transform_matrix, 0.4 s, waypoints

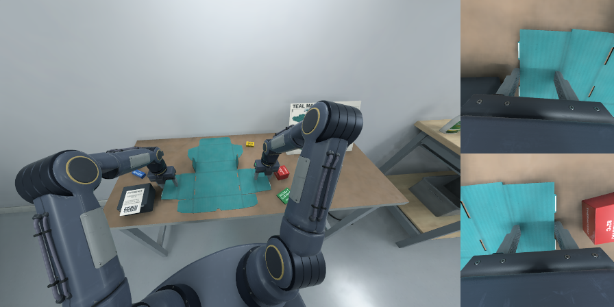R 429 -349 23, 2 5 -100, -25 -97 -5, 61. L 550 118 22, -1 -5 -100, -25 -97 5, 61. Base. Head -20 46. Camera 49 -28 699, 65 -24 -73, -34 -94 0
right matrix: 0.967 -0.253 0.016 0.429 -0.253 -0.966 0.050 -0.349 0.003 -0.052 -0.999 0.023; gripper: 0.061
left matrix: 0.969 -0.246 -0.013 0.550 -0.246 -0.968 -0.053 0.118 0.000 0.055 -0.999 0.022; gripper: 0.061
base: 0.000 0.000 0.000
head: -0.350 0.811

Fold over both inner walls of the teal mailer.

right matrix: 0.968 -0.251 0.019 0.428 -0.251 -0.966 0.058 -0.352 0.003 -0.061 -0.998 0.015; gripper: 0.060
left matrix: 0.968 -0.248 -0.017 0.550 -0.249 -0.967 -0.061 0.120 -0.001 0.063 -0.998 0.015; gripper: 0.060
